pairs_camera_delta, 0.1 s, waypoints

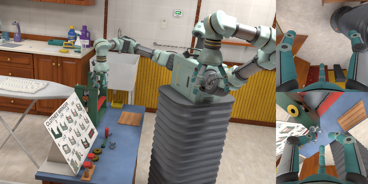R -224 -43 1614, -5 93 36, 98 -3 20, 41, tips 0 -27 146, 25 14 147, -26 15 146. L 261 -23 1024, -8 93 35, -37 -36 86, 142, tips 0 82 147, 71 -41 147, -71 -41 147. Base. Camera 840, 9 -93 -35

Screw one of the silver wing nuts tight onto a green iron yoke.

R: position x=-4 y=+1 z=-3 rotation rx=+0.2 ry=-0.4 rz=+0.8 grip=+1 thumb thumb_x=+0 thumb_y=-2 thumb_z=+1 index index_x=+0 index_y=+0 index_z=+0 middle middle_x=+0 middle_y=+0 middle_z=-1 | L: position x=+0 y=-1 z=+1 rotation rx=+0.0 ry=+0.0 rz=+0.1 | base forward=+0 left=+0 turn_left=+0.0
